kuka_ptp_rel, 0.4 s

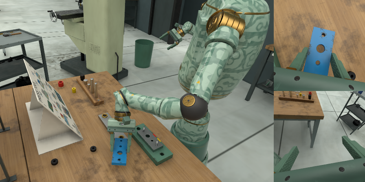R joints -32 23 55 114 -118 89 -111, 272 -483 238, 74 35 -57, 62 -70 37, 110. L joints 16 49 -38 91 65 -118 -11, 339 468 68, -11 49 -86, 98 21 -1, 56. Torso joints 511. Base. Camera 200 1022 699, 14 -84 -52, -97 -21 8

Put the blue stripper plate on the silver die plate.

L: PTP_REL {A1 2.69, A2 -4.12, A3 4.33, A4 -6.72, A5 11.63, A6 -12.00, A7 20.40}
L: GRIP(46.9)
